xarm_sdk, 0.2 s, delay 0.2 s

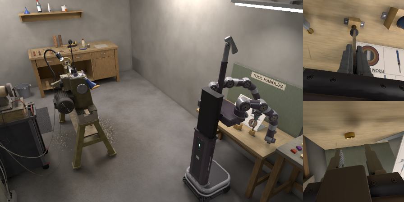R 521 -294 57, 77 28 -57, -34 94 0, 48. L 488 -88 209, 12 -1 -99, 1 100 -1, 10. Base. Camera -1439 -1228 1524, 42 76 -49, 88 -48 0
right.set_servo_cartesian([520.8, -294.0, 56.5, -179.8, 55.1, -160.0])
right.set_gripper_position(438)
left.set_servo_cartesian([488.2, -88.5, 209.2, -179.7, 6.9, 179.4])
left.set_gripper_position(89)
base.move(0.0, 0.0, 0.0)

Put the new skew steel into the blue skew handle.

right.set_servo_cartesian([520.7, -293.9, 56.7, -179.7, 55.0, -160.0])
left.set_servo_cartesian([478.1, -54.2, 293.8, -179.7, 6.8, 179.5])
left.set_gripper_position(1)
base.move(0.1, 0.1, 0.0)
